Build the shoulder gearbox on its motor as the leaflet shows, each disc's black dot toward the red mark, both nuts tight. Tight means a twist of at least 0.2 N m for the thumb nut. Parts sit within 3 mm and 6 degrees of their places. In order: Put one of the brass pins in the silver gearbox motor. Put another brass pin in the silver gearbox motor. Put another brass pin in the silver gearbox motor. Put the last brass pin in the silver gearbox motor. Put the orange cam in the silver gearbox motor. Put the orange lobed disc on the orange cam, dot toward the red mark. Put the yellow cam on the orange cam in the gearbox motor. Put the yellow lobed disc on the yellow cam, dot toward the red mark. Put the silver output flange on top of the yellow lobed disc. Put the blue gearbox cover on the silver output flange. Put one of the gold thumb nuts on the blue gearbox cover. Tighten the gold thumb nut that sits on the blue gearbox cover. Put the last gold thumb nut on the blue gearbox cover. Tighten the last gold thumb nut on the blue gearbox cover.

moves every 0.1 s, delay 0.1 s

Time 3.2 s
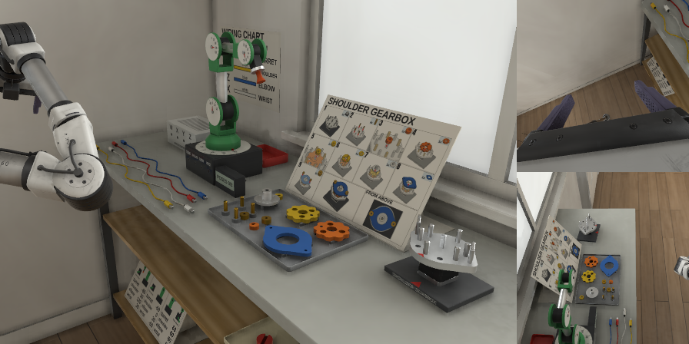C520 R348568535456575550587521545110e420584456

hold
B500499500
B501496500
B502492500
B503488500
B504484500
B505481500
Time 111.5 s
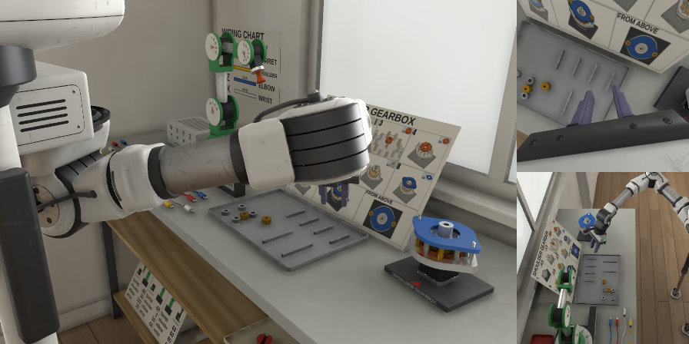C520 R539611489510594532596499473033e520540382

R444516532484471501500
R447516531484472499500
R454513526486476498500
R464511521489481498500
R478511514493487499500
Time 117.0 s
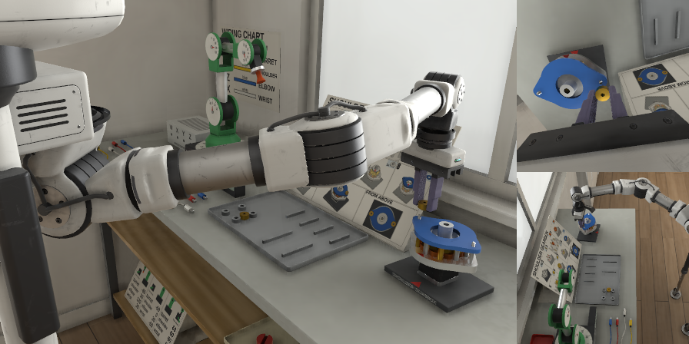C520 R583602465499600500448499585023e524548397

R496501498
R496501497
R496502497
R497502497
R498503499
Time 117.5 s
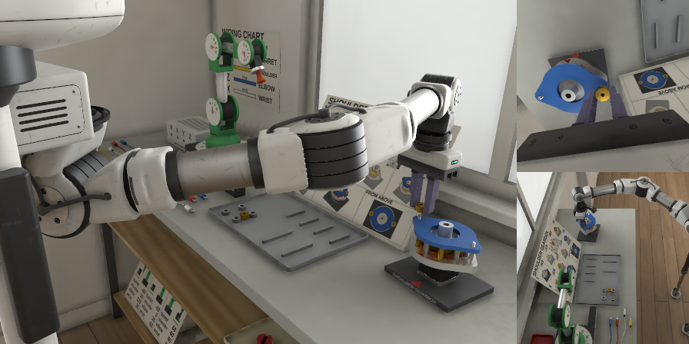C520 R581603464499600500448499585023e523548394

R499504500
R500505500
R500506500
R500505500
R500504500
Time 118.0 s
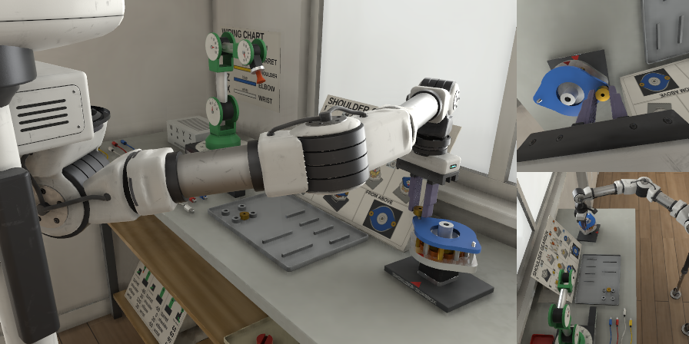C520 R581604464499600500448499585023e524549394

R500500500500500500500
hold
hold
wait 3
R499500500500520501500
R499500500500542501500
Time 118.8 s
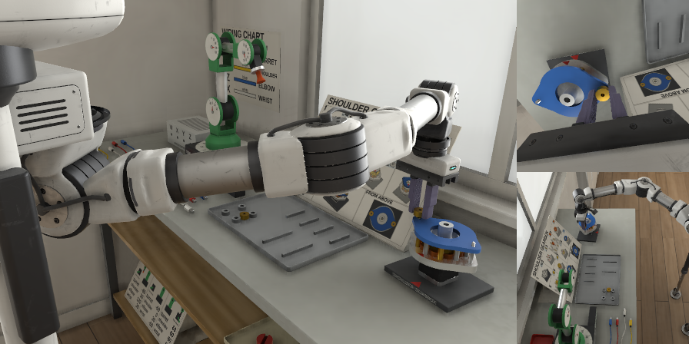C520 R581605464500600500449500586022e524549393

R499500500500556501500
R500500500500560501500
R500500500500562501500
R500500500501562501500
R500500500500562500500
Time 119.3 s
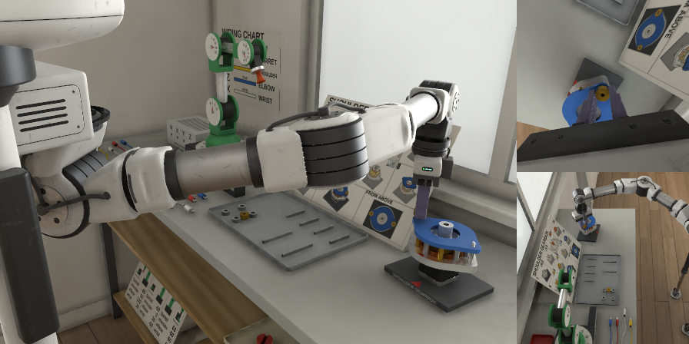C520 R581605463500600500544500590022e523547394

R500499500500562500500
R500499500500562500500
R500499500501562501500
R500499501501562501500
R500499501500562501500
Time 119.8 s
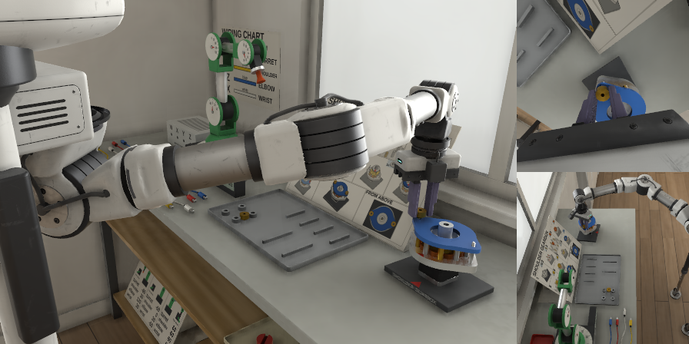C520 R581605463500600500600500504022e523545394

R500499501500562500500
R500499501500563500500
R500499501500563500500
R501499501501562500500
R501499501501562500500
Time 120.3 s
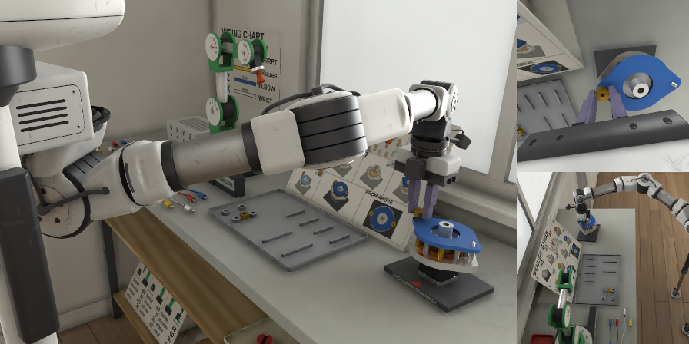C520 R580606463499600499550500414022e522541395

R501499501501562500500e497488504
R501499501501562501500
R501499501501562501500
R501499501501562500500
R501498501500562500500
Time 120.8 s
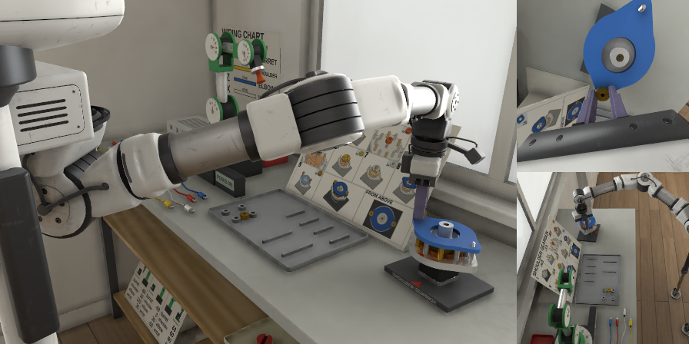C520 R580606464499600500448499415022e521536397

R501498501500559500500
R501499501501553500500e500500499
R501499500501537500500
R501499500501520500515
R501499500500508500511
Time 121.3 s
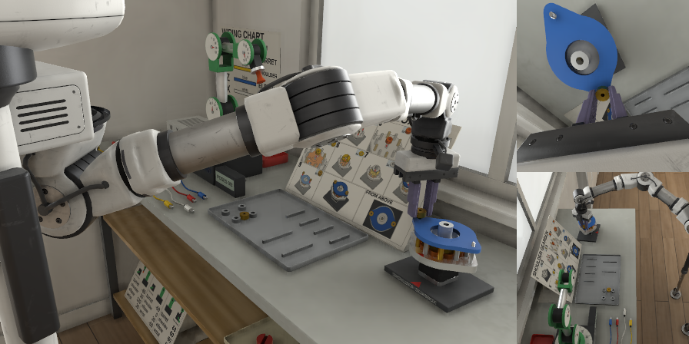C520 R581606464499600500402499483022e520534398

R500499500500503500500
hold
R500500500
hold
hold
R500500500500500500506
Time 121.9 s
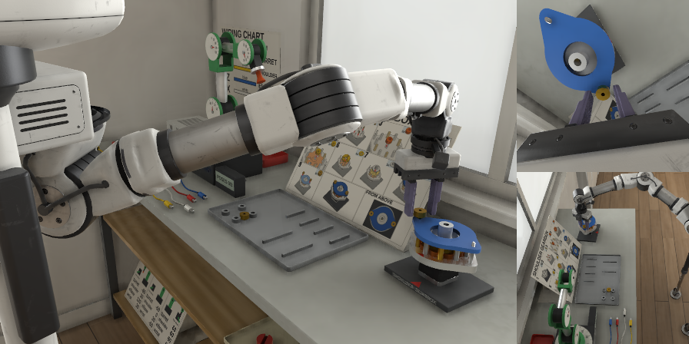C520 R581605464499600500401499487037e520534398

hold
hold
hold
R500500499500479500500
R500500499500457500500
R500501499500443500500
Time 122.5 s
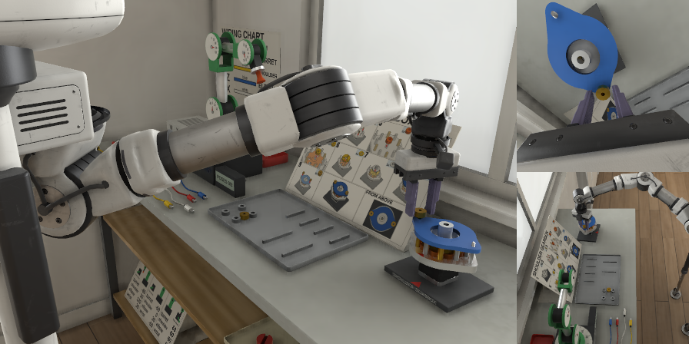C520 R581605464499600500402499478033e520534398

R500500500500439500500
R500500500500437499500
R500500500500437499500
R499500500500437499500
R500500500500437500500
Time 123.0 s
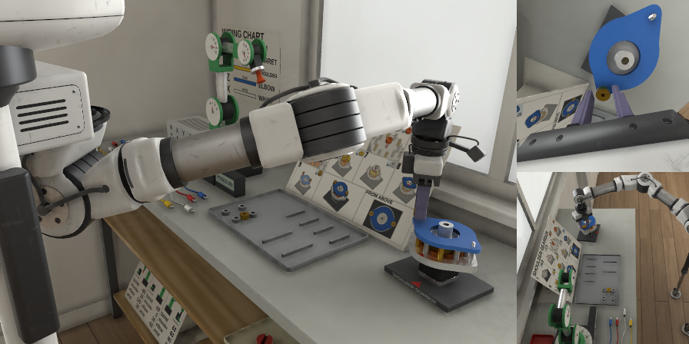C520 R581605464499600500480500402033e521539396

R500501499499436499500
R500500499500436499500
R500501499500437499500
R500500500500437500500
R500500501500437500500
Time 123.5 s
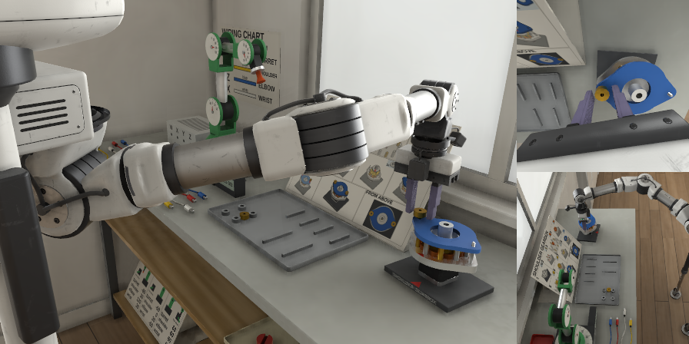C520 R581605463500600500578500438033e522543394

R500500500500437500500
R500500500500437499500
R500500500500437499500
R500500500500436500500
R500500500500436500500
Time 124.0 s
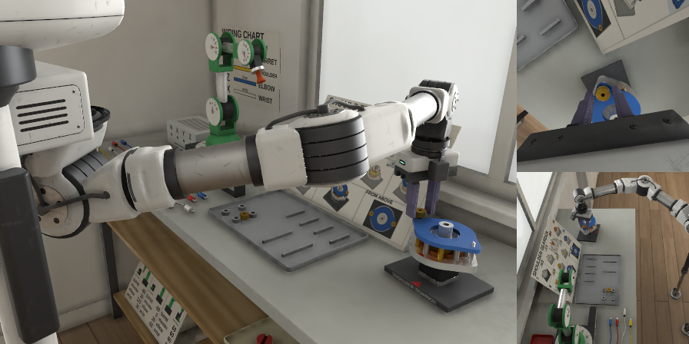C520 R581605463500600500591500542033e523546393

R500500500500437499500
R500500500500437499500
R500501500500437500500
R500501501500437500500
R500500501500440499500
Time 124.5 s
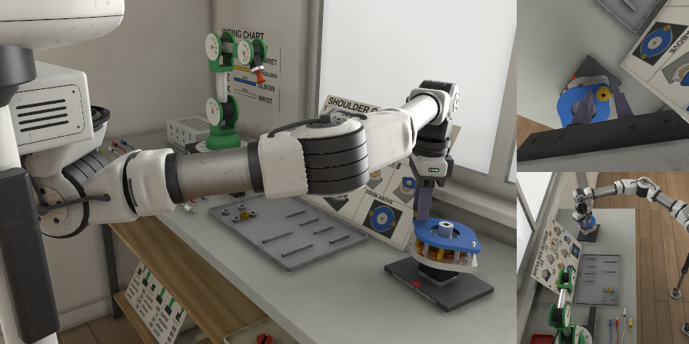C520 R581605464499600500504500600033e524549393

R500499500500446499500
R500500499500463500500
R500500500500480500478
R500500500500492500500
R500500500500497500500
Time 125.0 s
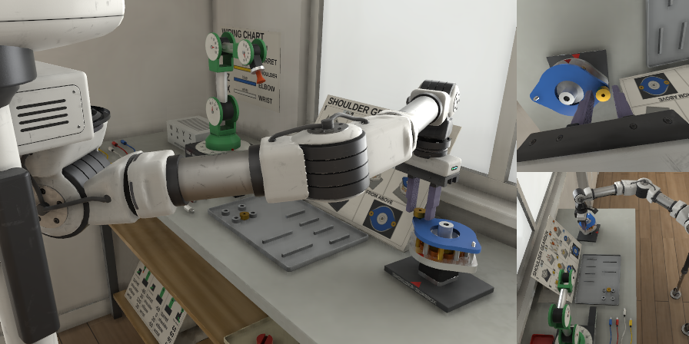C520 R581605464499600501441499580033e524551393

R500500500500499500500
hold
hold
hold
hold
R500500500500522500500
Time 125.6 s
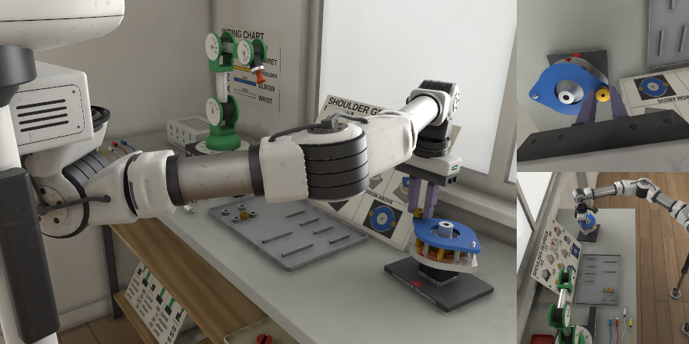C520 R581605464499600501439499579024e524551393

R500500500500544500500
R500500500500558500500
R500500500500561501500
R500500500500563501500
R500500500500564501500
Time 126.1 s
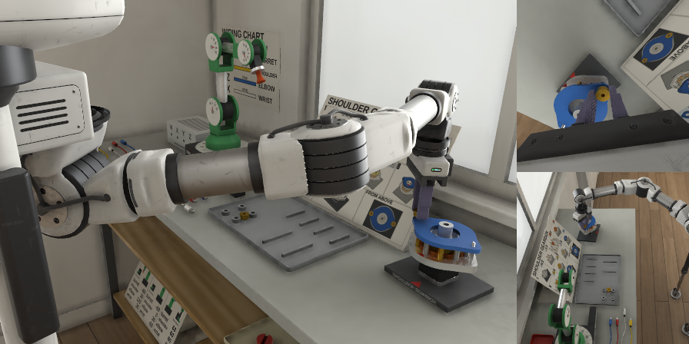C520 R581605464500600500516500599024e524550393

R500500500500564500500
R500500500500564501500
R500500500500564501500
R500500500500564501500
R500500500500564500500
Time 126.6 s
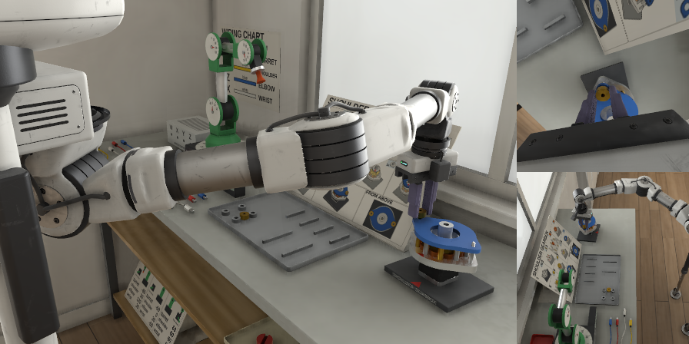C520 R581605464500600500596500529024e523547393

R500500500500564501500
R500500500500564501500
R500500500500564501500
R500500500500564501500e498489504
R500499500500564501500
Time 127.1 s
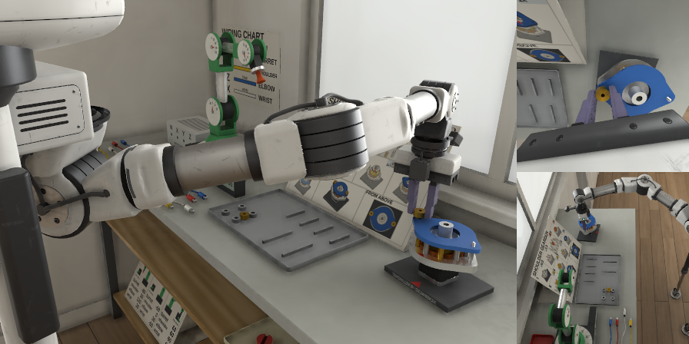C520 R581605464500600500569500427024e523544394

R500499500500564501500
R500499500500564500500
R500499500500564500500
R500499500500564501500
R500499501500564501500
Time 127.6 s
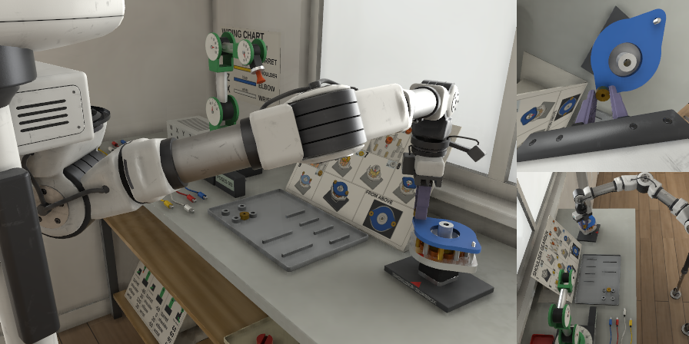C520 R581606463499600500465500406024e521539395

R500499501500564501500
R500499501500561500500
R500499501500555500500
R500499501500538500500
R501499501500520500515
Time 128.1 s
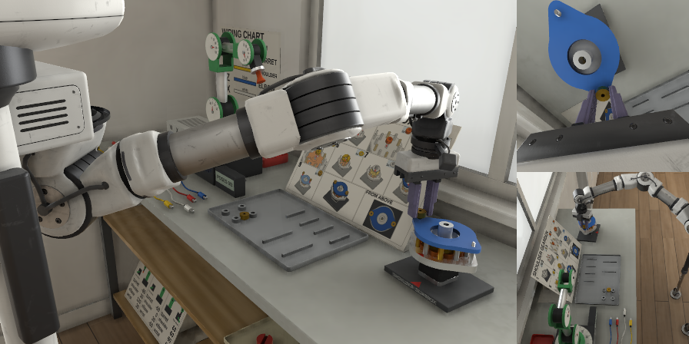C520 R581606463499600500403499474024e520535397

R501499501501508500509
R501499501501503500500
R500499500500501500500
hold
hold
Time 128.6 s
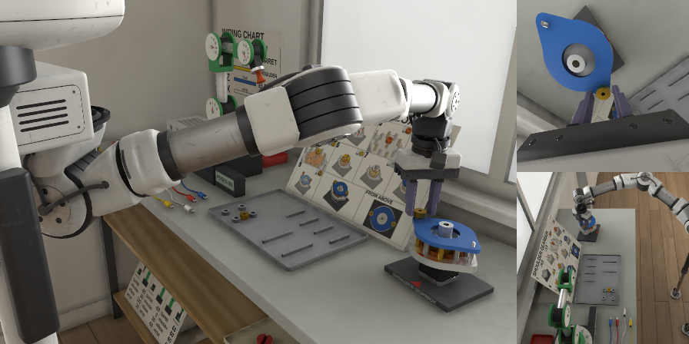C520 R581605464499600500400499493033e520534398

hold
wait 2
R500501500500479500500
R500501500500457500500
R500501499500443500500
R500500499500439499500
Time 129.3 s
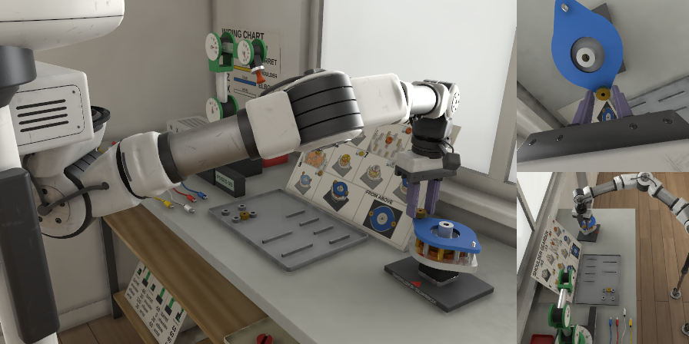C520 R581606464499600500406499466033e520536397

R500500500500437499500
R500500500499436499500
R500500500499437499500
R500500500500437500500
R500501500500437500500
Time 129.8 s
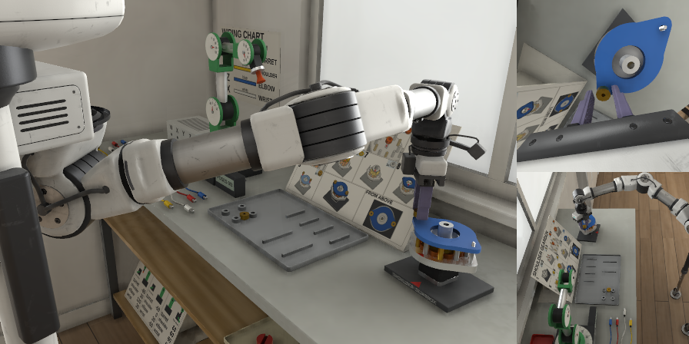C520 R581605464500600499496499400033e522540396

R500500500500437500500
R499501500500437499500
R500500500500436499500
R500500500500436500500
R500500500500437500500
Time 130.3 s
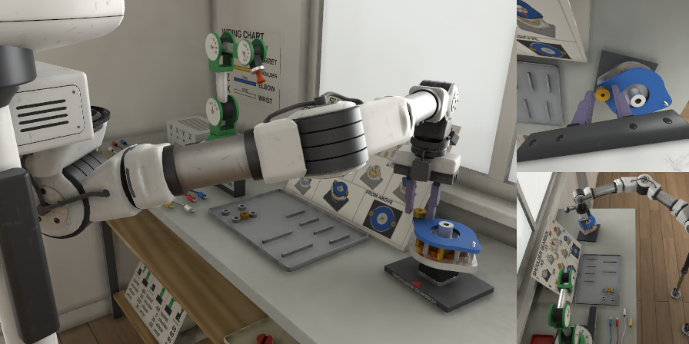C520 R581605464500600500588500452033e523544394

R500500500500437500500
R500500500500437499500
R500501500500437499500
R500501500500437499500
R500500500500436500500
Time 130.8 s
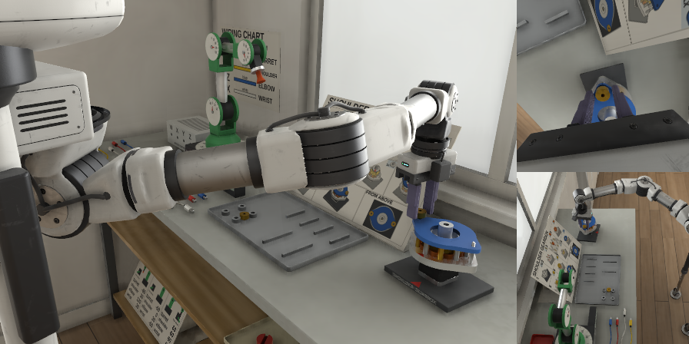C520 R581606464500600500583500556033e523547393

R500500500500436500500
R500500500500437500500
R500500500500438500500
R500500500500440499500
R500501500500446499500
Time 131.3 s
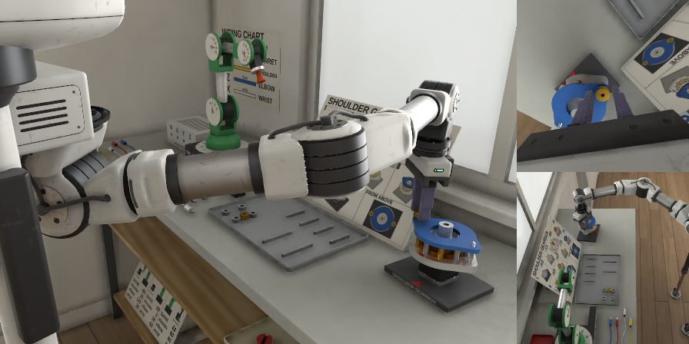C520 R581605464499600501488499599033e524550393

R500500500500463500500
R499500500500480500478
R499500500500492500500
R500500500500497500500
R500500500500499500500
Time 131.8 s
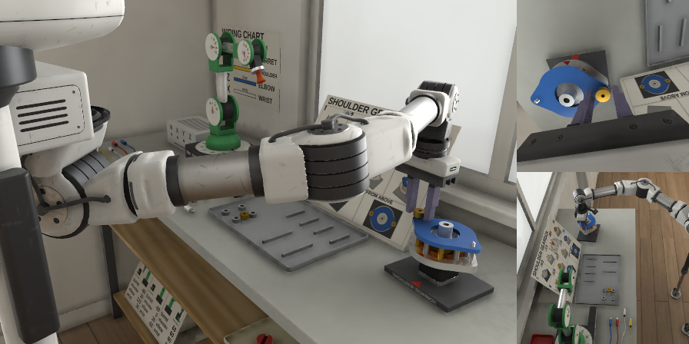C520 R581605464499600501445499583033e524551393

R500500500
hold
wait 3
R500500500500521500500
R500500500500543500500
R500500500500557501500
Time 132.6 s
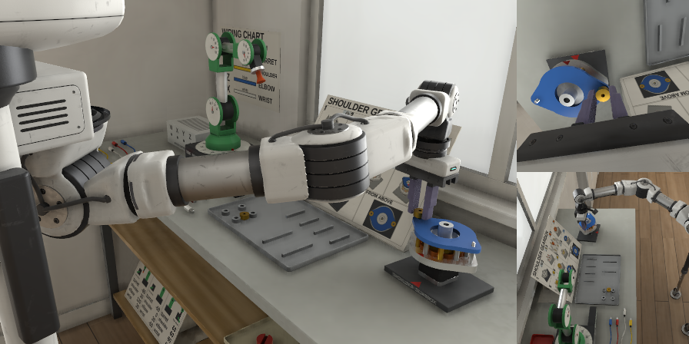C520 R581605464500600501452499588024e524551393

R500500500500561501500
R500500500500563501500
R500500500500563500500
R500500500500563500500
R500500500500563501500
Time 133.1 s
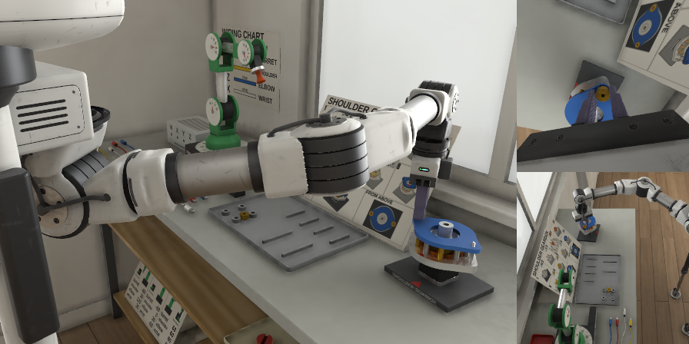C520 R581605464500600500551500586023e524549393

R500500500500564501500
R500500500500564501500
R500500500500563500500
R500500500500563500500
R500500500500563501500
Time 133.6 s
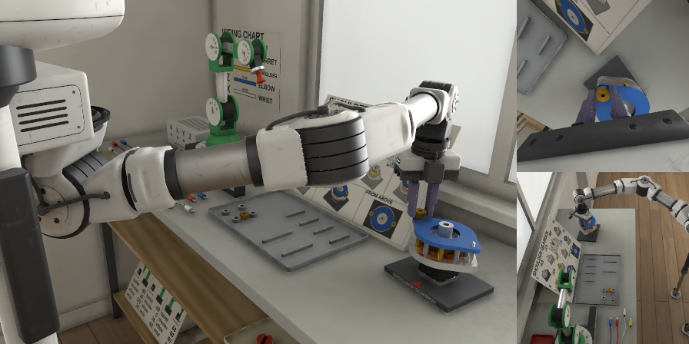C520 R581606464500600500600500493023e523546394

R500500500500563501500
R500500500500563501500e498490503
R500499500500564501500
R500499500500564501500
R500499500500563501500
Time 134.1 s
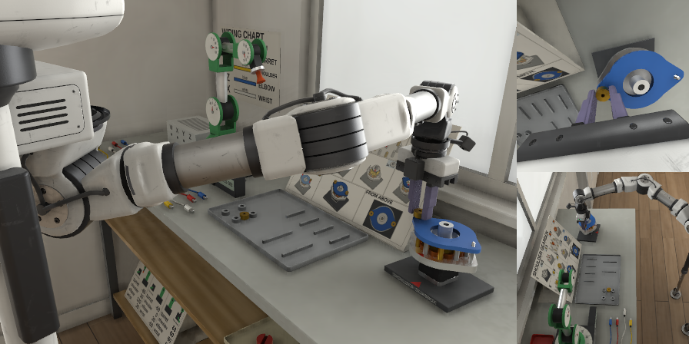C520 R581606464499600500539500408023e522542395

R500499500500563500500
R500499500500563500500
R500499501500564500500
R500499501500563501500
R500499501500560501500
